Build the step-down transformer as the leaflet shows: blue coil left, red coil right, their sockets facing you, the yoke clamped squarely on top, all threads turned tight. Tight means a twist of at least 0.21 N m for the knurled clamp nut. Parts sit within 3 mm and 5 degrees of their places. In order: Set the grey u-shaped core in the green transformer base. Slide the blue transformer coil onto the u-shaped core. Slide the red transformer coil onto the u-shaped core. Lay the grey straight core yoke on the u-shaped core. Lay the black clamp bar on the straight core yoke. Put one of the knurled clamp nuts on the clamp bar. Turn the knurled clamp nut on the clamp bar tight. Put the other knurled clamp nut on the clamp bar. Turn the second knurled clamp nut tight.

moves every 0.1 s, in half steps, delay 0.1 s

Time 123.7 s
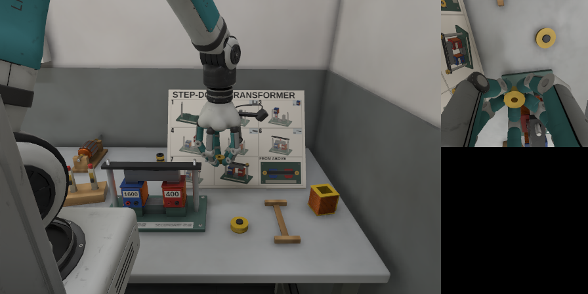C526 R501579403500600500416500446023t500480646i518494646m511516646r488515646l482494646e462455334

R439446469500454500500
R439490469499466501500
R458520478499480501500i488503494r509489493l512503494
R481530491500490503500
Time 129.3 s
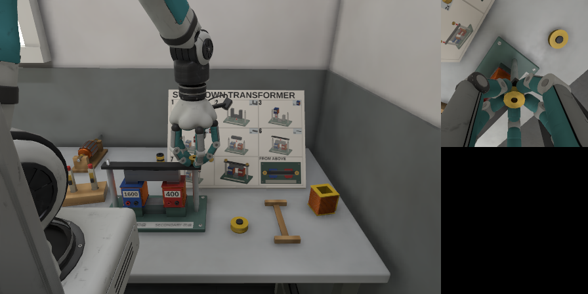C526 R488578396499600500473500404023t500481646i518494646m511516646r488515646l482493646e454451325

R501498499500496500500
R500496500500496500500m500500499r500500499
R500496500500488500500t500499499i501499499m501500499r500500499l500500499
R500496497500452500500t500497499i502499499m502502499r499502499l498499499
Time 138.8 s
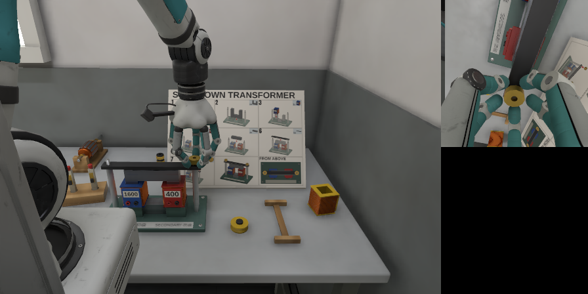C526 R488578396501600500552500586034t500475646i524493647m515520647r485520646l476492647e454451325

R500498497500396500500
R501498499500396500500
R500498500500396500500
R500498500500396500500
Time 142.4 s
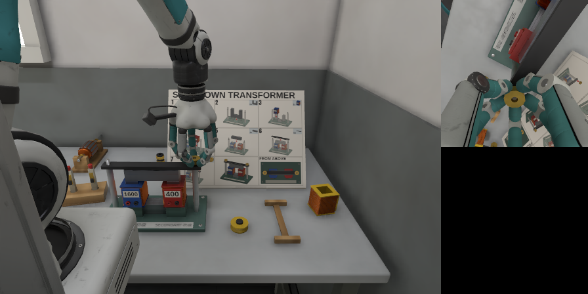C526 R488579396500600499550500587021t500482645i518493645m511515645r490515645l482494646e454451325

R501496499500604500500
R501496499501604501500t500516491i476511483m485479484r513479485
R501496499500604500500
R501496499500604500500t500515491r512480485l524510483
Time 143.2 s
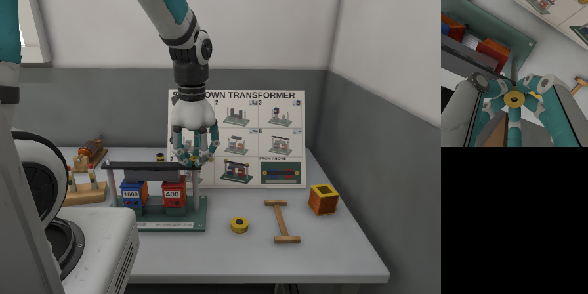C526 R488579396500600499591500459021t500481645i518494645m511515645r489515645l482495646e454451325

R501496499500604500500
R501494499501604499500
R501494499501604499500
R501496499500604500500
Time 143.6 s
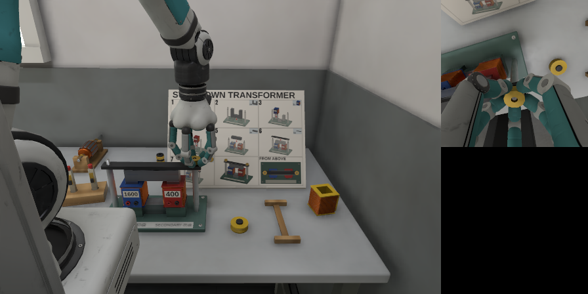C526 R488579396499600499535499406021t500481645i518494645m511515645r489515645l482495646e455451325

R501496499501574501500i477512483m486479484r512479485l525508483
R501494499500530500500
R501494499500506500500
hold
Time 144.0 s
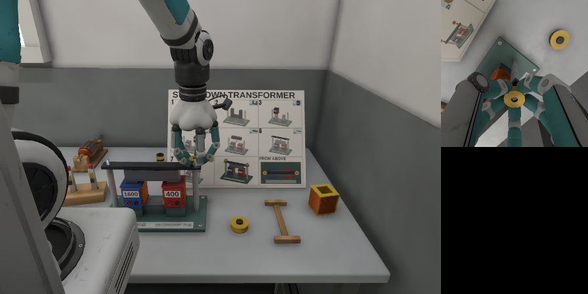C526 R488579396499600500474500404021t500481645i518495645m511515645r489515645l482495646e455451325

Rt500513492i478510485m487480485r512481486l523508485
Rt500506497i490505494m494491494r506491495l511504494
R501496499500498500500t500499500i500500501m500500501r500499500l500501500
Ri501500500m501500500r499500500l499500500
R500496497500496500500t500499500m500500499r500500499
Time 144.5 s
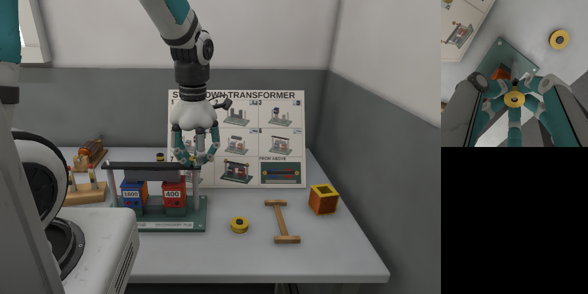C526 R488579396499600500474500403023t500481645i519495646m511516646r488516646l481494646e455451325

R500498497i501500499m500500499r500500499l500500499
R500500497500494500500t500498499i501500499m501501499r500501499l499500499
R500500497500464500500i502499499r499501499l499499499
R499500499500424500500t500498500
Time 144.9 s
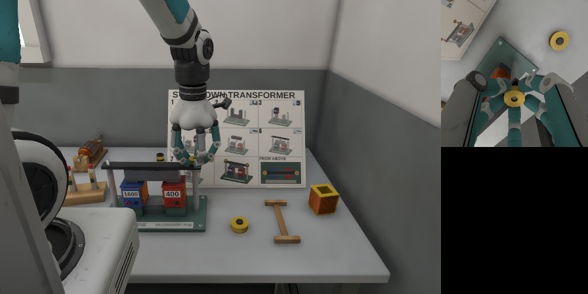C526 R488578396499600500477500403026t500479645i520494646m512518646r487517646l479494646e454451325

R500498500500402500500t500500501i501499500m501501500r499501500
R501498499500398500500t500499501i502499501m502502501r499502501l498499501
R500500497500396500500t500498501i502499501r499502501
R500500497500396500500i502499501r499502501l498499501
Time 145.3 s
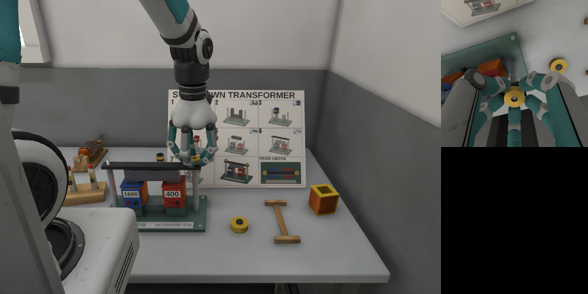C526 R488578396499600499533500406029t500478645i522493645m513518645r487518645l479493646e454451325

R501498499500396500500t500498501
R501498499500396500500
R499498499500396500500l499500500
R499500499500396500500m501501500
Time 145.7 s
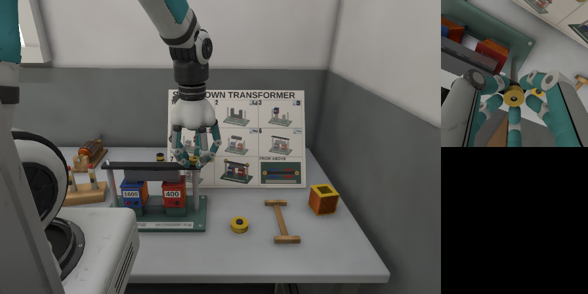C526 R488578396500600499594500466033t500475646i523492646m514520646r486520646l477492646e454451325

R501500499500396500500
R501498499500396500500
R501498499500396500500
R500498497500396500500
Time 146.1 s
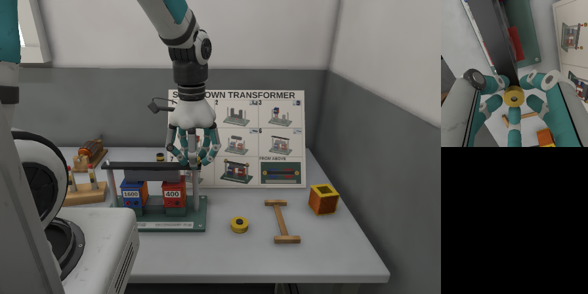C526 R488578396501600500591500542034t500475646i523492646m515521646r486520646l476492646e454451325

R500498497500396500500
R501498499500396500500
R501500499499396499500
R500500500499396499500
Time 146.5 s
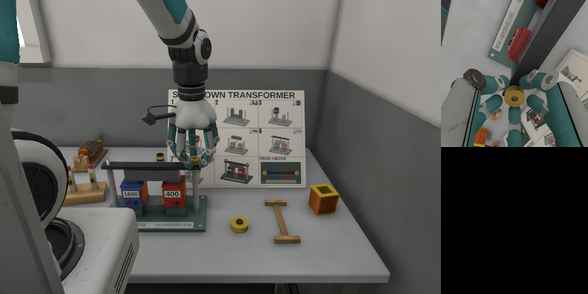C526 R488578396501600500534499594034t500475646i523492646m515521646r486520646l476492646e454451324

R499498499500394500500
R501498499500394500500
R501498499500396500500
R501498499500396500500
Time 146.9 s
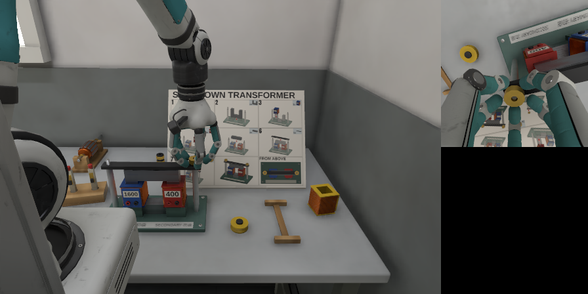C526 R488578396501600501456500590034t500475646i524492646m515521646r486520646l476492646e454451324

R500498497500396500500
R500500497500396500500
R501500499500396500500
R501498499500420500500
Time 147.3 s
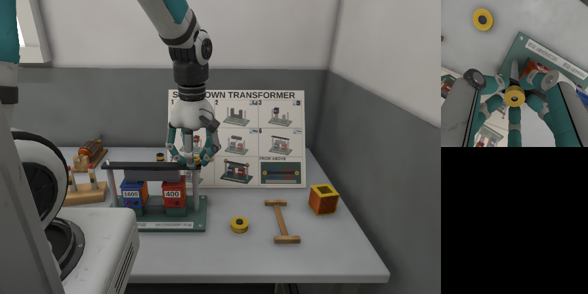C526 R488578396500600501405500533034t500475646i524492646m515521646r486520646l476492646e454451324

R501498499500462500500
hold
hold
Rt500502500i499500500m499499500r500499500l501500500
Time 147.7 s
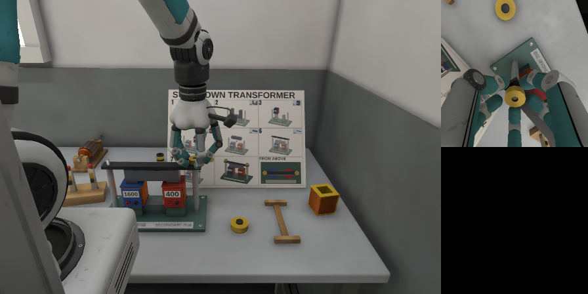C526 R488578396499600501400499496034t500475646i524492646m515521646r486520646l476492646e454451325

R499500499500502500500t500505500i496501500m498497500r502497500l504501500
hold
R500498497500504500500t500504500i496502500m498497500r502497500l505502500
R501498499500506500500t500501500i500501500m500499500r500499500l501500500
R501500499500514500500t500508495i489504494m493491494r507491494l511504494
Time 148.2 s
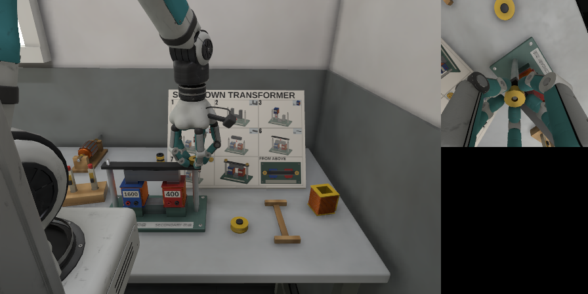C526 R488578396500600501400500498027t500479647i520493646m513518646r487518646l480493647e454451324

R500500497500548500500t500516491i479507487m487482487r513482487l521507487
R499498499500584500500
R499496499500600500500t500516491i478507486m486482486r513482486l522506486
R499496499500602500500t500518489i476508484m484481485r515480484l524507484
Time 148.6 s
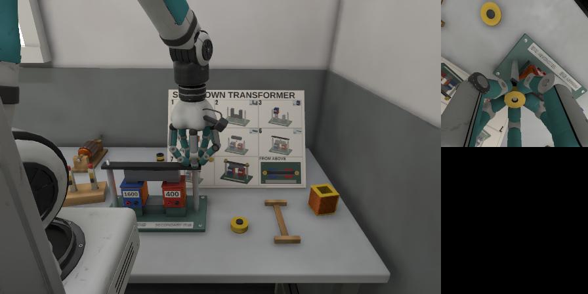C526 R488579396500600500403500524022t500481645i518494645m512515645r489515645l482495645e454451325

R500496500500602500500i477508484
R500496500500604500500r514481485l524506484
R500496500501604499500m485482485
R500496500501602499500
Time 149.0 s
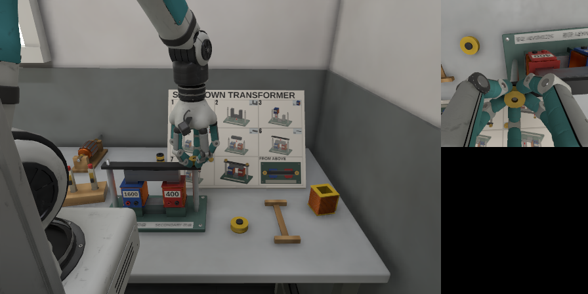C526 R488579396500600500456500590022t500482645i517494645m512515645r489515645l482495645e454451325

R501496499501602501500
R501496499501604501500
R500496500500604500500
R500496500500604500500m484482485r515480484
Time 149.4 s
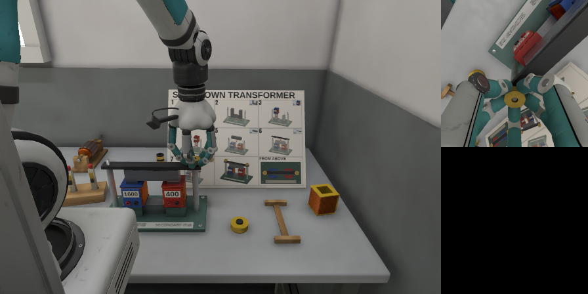C526 R488579396501600500532500595022t500482645i517494645m512515645r489515645l482495645e454451325

R501496499500602500500
R501496499500602500500l525505483
R501496499501604499500
R501496499501604499500
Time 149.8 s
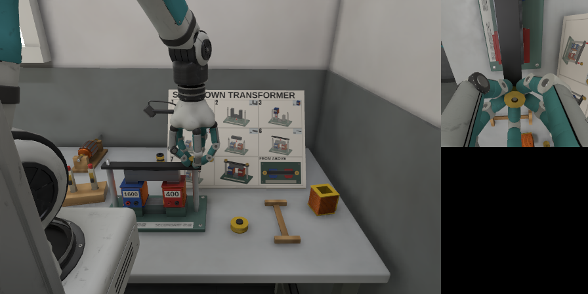C526 R488579396500600499589500545022t500482645i517494645m512515645r489515645l482495645e454451325

R501496499501598501500
R501496499501584501500i477510484m482483485r514480484l525504483
R501496499500570500500
R501496499500556500500i478514484m479485485r510478485l526499483
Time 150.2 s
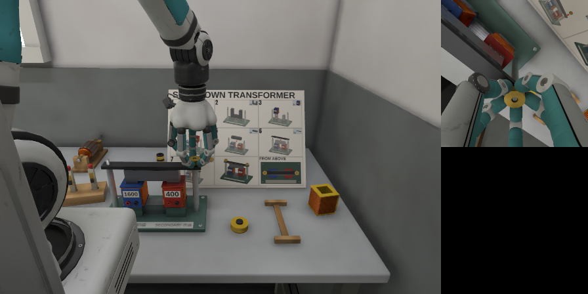C526 R488579396499600499597500476021t500482645i516491645m514513645r492517644l482497645e455451325

R501496499501540499500i479516484r508477485l527497483
R501494499501520499500
R501494499500506500500t500518489i480518484m478485484r506475485l527498483
Rr506474484l524504484
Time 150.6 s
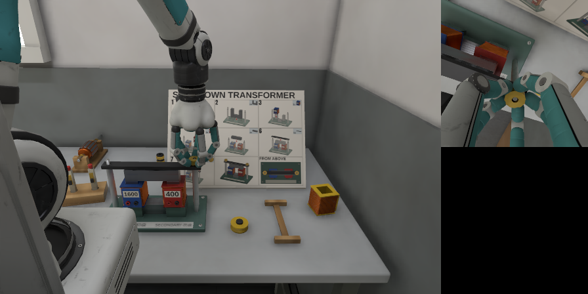C526 R487579396500600500586500449021t500482645i515490645m514513645r493518644l483494644e454451325

hold
R501496499500508500500i481519484r506474484l524506484
R501496499500524500500
R501496499500532500500i481519484m480484484r505473483l524506484
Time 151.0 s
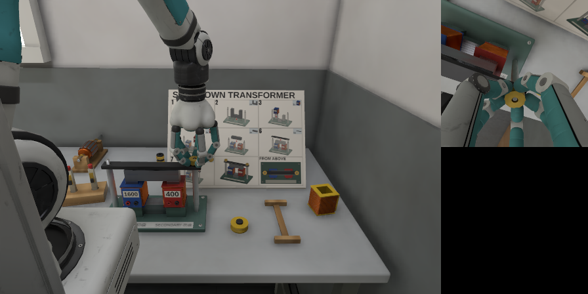C526 R487579396499600499585500447021t500482645i516491645m512515645r492517645l484492644e455451325

R503496497500522500500
Ri482520484r504472483
hold
Rt501517490i482521484r503471483l524506484
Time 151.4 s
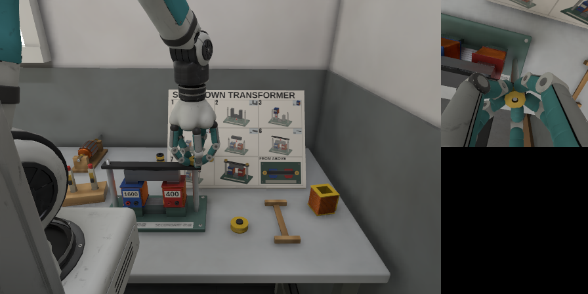C526 R487579396499600499577500436021t500482645i516491645m512515645r492517645l484493644e455451325

Rt500511494i486513490m488488491r504480490l516504491
Rt500503498i497503498m497497498r501495498l504501498
Rt500499500i500499500m500501500r501500500l500500499
Ri501500500m500501500r500501500l500500499
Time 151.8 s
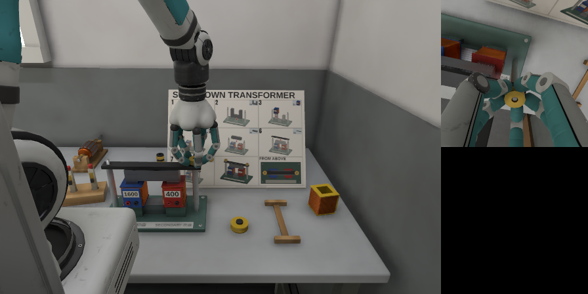C526 R488579396499600499577500436023t500481645i516490645m513515645r492518645l482492645e455451325

Rl500500499
R501498499t500500499i501501499m500501499r499500499
Rt500497499i504500499m502503499r497502499l498499499
Rt500494500i507501501m503506501r494504500l495499501
Rt500493500i508501501r493504501l493499501
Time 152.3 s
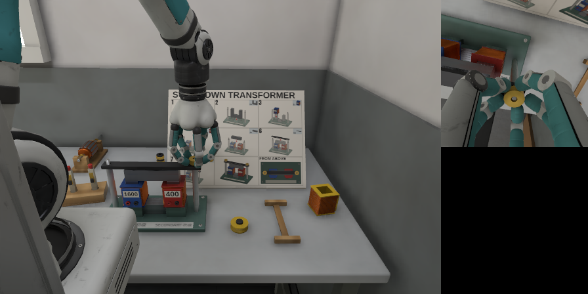C526 R488579396499600499576500435029t500478645i519489644m514517644r490520645l480492645e455451325

Rt500495502i505501502r495502502l494500502
R500494497t500498501i503501501
R500478497m500501501l499500501
R500466497
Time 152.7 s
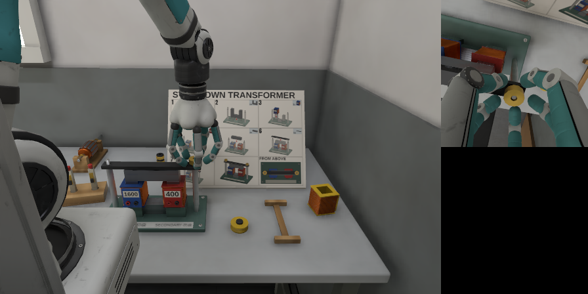C526 R488578396499600499576500435039t500472647i526491646m516522646r484523647l474491646e454451325

R500460497
R500464500
R500480500
hold
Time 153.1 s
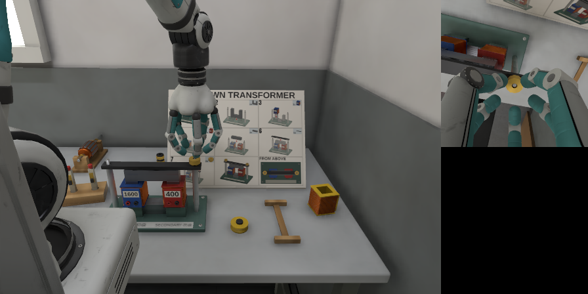C526 R488571396499600499576500435040t500472646i526491646m517522647r484523647l474491647e452450321

hold
hold
R501498499
hold
R501500499
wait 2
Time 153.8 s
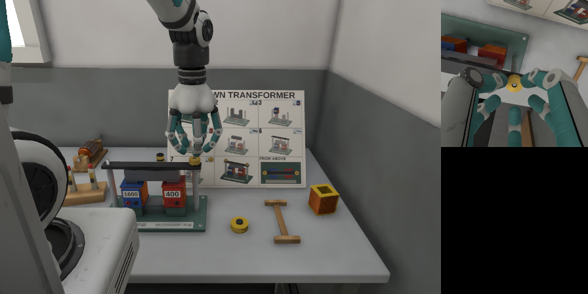C526 R488570396499600499576500435040t500472646i526491646m516522647r484523647l474491647e452450320

R504484499504496499500m499499500r500499500l501500500
R511468500507488496500
R529460506513478491500t500506498i492503497m494492496r505492496l509503496
R550460514518468487500t500501500i500501500m499499500r501499500l501501500
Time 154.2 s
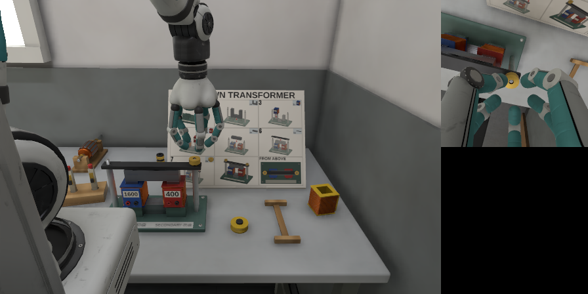C526 R489567396501600502579501438039t500472646i526491646m516522647r484522647l474491647e451450318

R567472517522460480500t500501499i498501499m498498499r501498499l502501499
R577486519525456474500t500508497i490503495m493491495r506491495l510504495
R579498518521452470500t500500501i501499501m501502501r499501501l499500501
R576504517517452465500t500501500i499500500m499499500r501499500l502501500
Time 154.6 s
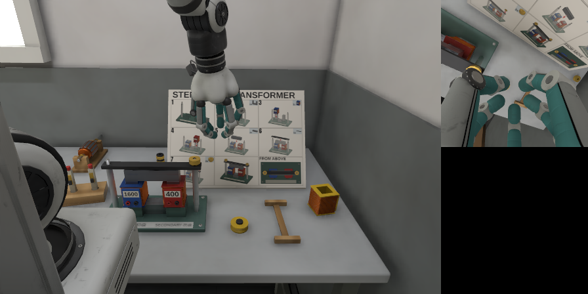C526 R505561401513597522594495467023t500478644i519494643m510515643r489515643l482494643e450449313

R571510519514452462500t500496502i506498503m505506503r496506503l494498503
R570514517510450461500i503499502r498503502
R570516517502450460500
R571520519495450462500l498499501
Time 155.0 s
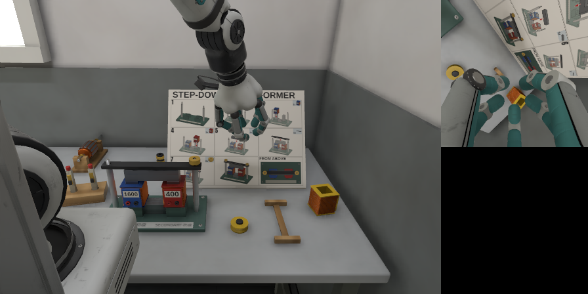C526 R521563406528588538595470502032t500475646i523492646m514519646r486519646l478493646e453449315

R571522519487450465500
R573524520482450468500
R573526520477448469500
R571528519474448472500
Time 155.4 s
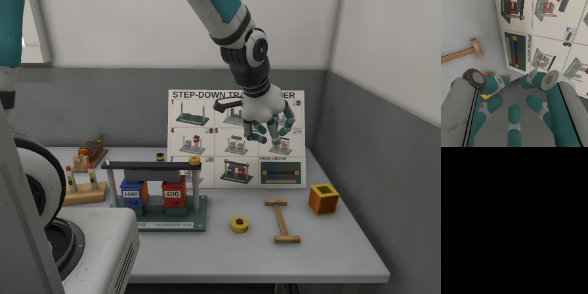C526 R537568411534585540577450540034t500475646i524492647m515520646r485520647l477492646e461452324

R569528519468450480500
R567528520462452486500
R567530520461454493500
R566532518458454498500
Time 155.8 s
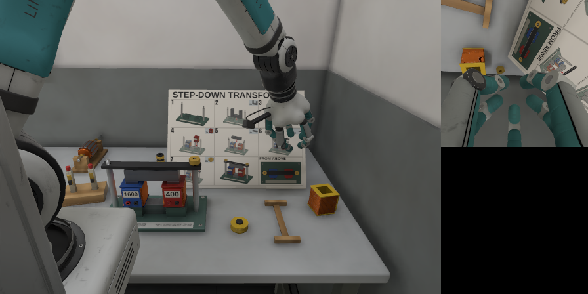C526 R552575415532590531548457577034t500475646i524492647m515520646r485520647l477492646e473458334

R566536518457454504500
R564540520460456510500
R561544520463458513500
R557544518465462515500
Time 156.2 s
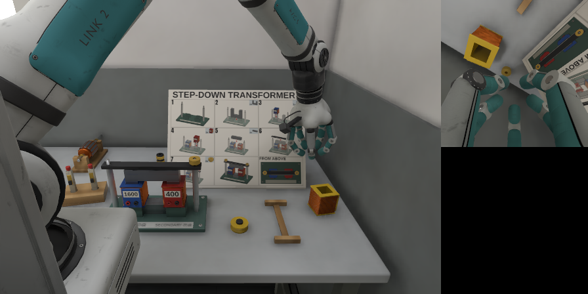C526 R566584419519598510518486597034t500475646i524492647m515520646r485520647l477492646e488472347

R552548515471466516500
R548556513478470515500
R534554510487478509500
R517544504494490503500
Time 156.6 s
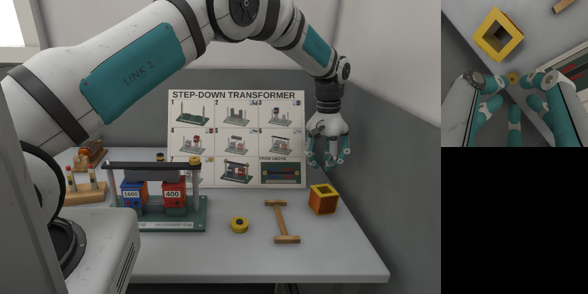C526 R577596422506600493494507600034t500475646i524492647m515520646r485520647l477492646e502496359

R506524500
R500508500
hold
R499498499
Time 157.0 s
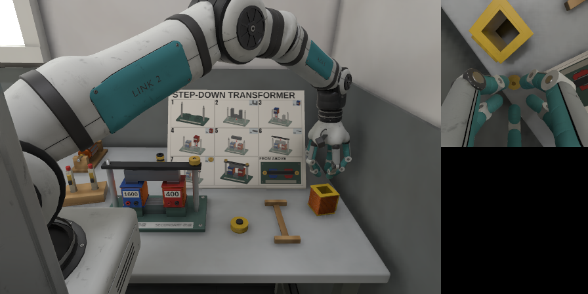C526 R578601423506599492491509599034t500475646i524492647m515520646r485520647l477492646e505504361

hold
R500506497
R504520496501500499500
R507530499
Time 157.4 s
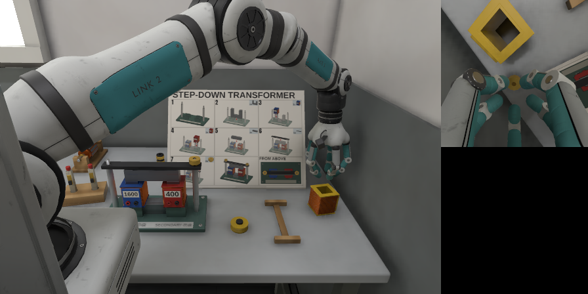C526 R579602422507599492491508599034t500475646i524492647m515520646r485520647l477492646e505504361

R507534502
R507530507
R504528507
R503524506
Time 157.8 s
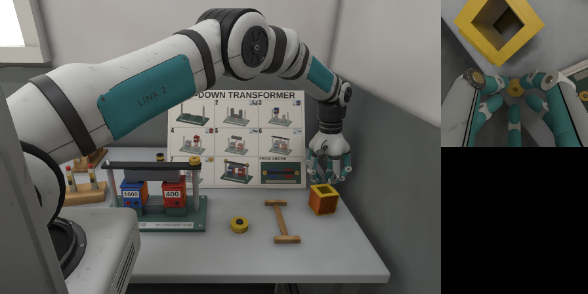C526 R581610424507599492491508599034t500475646i524492647m515520646r485520647l477492646e507510363

R501520501
R499518499
R499516499
R497512497
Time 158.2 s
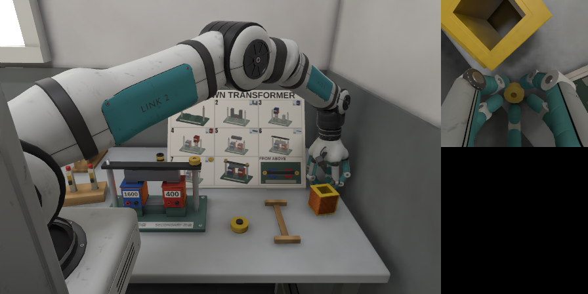C526 R581615424507599493491508599034t500475646i524492647m515520646r485520647l477492646e508515364

R497506497
hold
Rm500501501
Rm501501501
Rt500503500i496501500m499499501r502497500l503501500
Rt500504500i495502500m498497501r503496500l504501500
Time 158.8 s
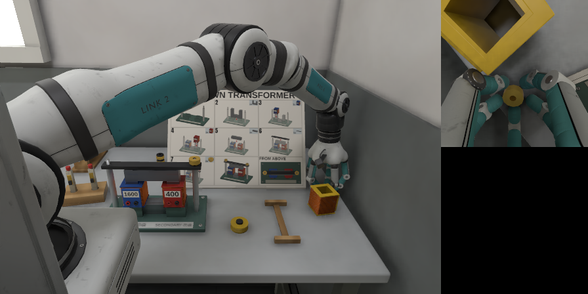C526 R581616424507600493491508599033t500475646i524492647m514520646r485520647l477492646e508516364

Rt500504500
Rt500503499i495502498m498497499r503496498l505502498
Rt500511494i485505491m491488492r510487491l516505491
Rt500517490i476508484m486482485r515479484l524508484
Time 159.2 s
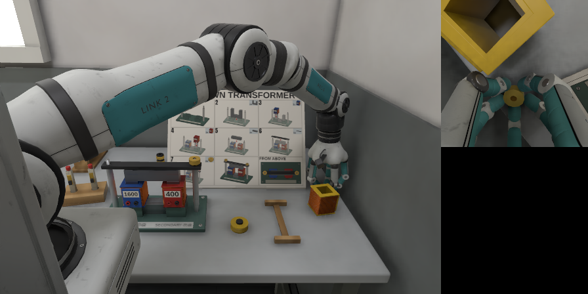C526 R581616424507600493491508599026t500478646i520494647m512516646r488517647l480493647e508516364

Rt500515492i479507487m488484488r513481487l521507487
R499496499
R499490499t500510495i485503492m493490494r508487492l515506492
R499482499
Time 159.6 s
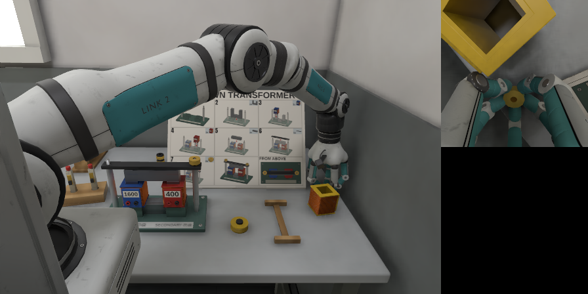C526 R581617424507599493491508599021t500481645i518495645m511515644r490515645l482494645e508516364

R499468499
R497458497l515505492
R499454499
R499458499
